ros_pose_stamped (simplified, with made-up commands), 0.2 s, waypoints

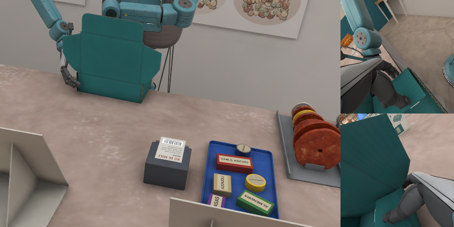R 547 -125 69, 17 91 -38, 80 -35 -48, 78, tips 15 0 124, 21 93 126, 4 93 125. L 438 -117 96, 0 21 -98, 2 98 21, 67, tips 15 -6 124, 21 -88 125, 4 -88 125. Base. Camera 1910 324 747, -87 -6 -50, -14 98 12
right_pose: {position: {x: 0.5465, y: -0.1252, z: 0.0691}, orientation: {x: -0.758, y: -0.341, z: -0.315, w: 0.458}}
right_gripper: {position: 0.0784}
right_thumb: {thumb_x: 0.0147, thumb_y: -0.0004, thumb_z: 0.1243}
right_index: {index_x: 0.0210, index_y: 0.0930, index_z: 0.1255}
right_middle: {middle_x: 0.0043, middle_y: 0.0929, middle_z: 0.1252}
left_pose: {position: {x: 0.4384, y: -0.1168, z: 0.0960}, orientation: {x: -0.012, y: -0.994, z: -0.106, w: 0.000}}
left_gripper: {position: 0.0669}
left_thumb: {thumb_x: 0.0153, thumb_y: -0.0060, thumb_z: 0.1243}
left_index: {index_x: 0.0212, index_y: -0.0877, index_z: 0.1254}
left_middle: {middle_x: 0.0042, middle_y: -0.0882, middle_z: 0.1250}
base: {forward: 0.0000, left: 0.0000, turn_left: 0.000}

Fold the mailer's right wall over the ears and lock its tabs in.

right_pose: {position: {x: 0.5462, y: -0.1251, z: 0.0686}, orientation: {x: -0.758, y: -0.341, z: -0.315, w: 0.457}}
right_gripper: {position: 0.0770}
right_thumb: {thumb_x: 0.0120, thumb_y: 0.0010, thumb_z: 0.1242}
right_index: {index_x: 0.0209, index_y: 0.0926, index_z: 0.1255}
right_middle: {middle_x: 0.0044, middle_y: 0.0931, middle_z: 0.1252}
left_pose: {position: {x: 0.4391, y: -0.1175, z: 0.0751}, orientation: {x: -0.011, y: -0.998, z: -0.055, w: -0.003}}
left_gripper: {position: 0.0579}
left_thumb: {thumb_x: 0.0153, thumb_y: -0.0111, thumb_z: 0.1243}
left_index: {index_x: 0.0212, index_y: -0.0826, index_z: 0.1254}
left_middle: {middle_x: 0.0041, middle_y: -0.0831, middle_z: 0.1250}
